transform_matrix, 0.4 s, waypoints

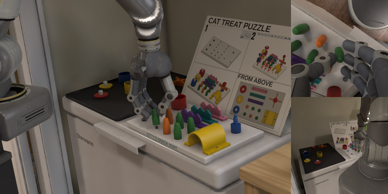R 312 -323 81, 0 1 -100, -16 99 1, 12, tips 0 -17 175, 30 14 177, 0 17 178, -30 14 177. Base. Camera -756 -1031 591, 77 53 -35, 54 -84 -9
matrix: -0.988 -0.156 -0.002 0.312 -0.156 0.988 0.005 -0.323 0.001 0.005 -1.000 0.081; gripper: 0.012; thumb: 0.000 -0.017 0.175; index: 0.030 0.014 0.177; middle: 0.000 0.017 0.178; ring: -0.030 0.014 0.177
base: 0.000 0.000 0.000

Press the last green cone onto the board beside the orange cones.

matrix: -0.988 -0.155 -0.002 0.312 -0.155 0.988 0.000 -0.323 0.002 0.000 -1.000 0.078; gripper: 0.000; thumb: 0.000 -0.013 0.173; index: 0.030 0.013 0.176; middle: 0.000 0.010 0.176; ring: -0.030 0.014 0.176
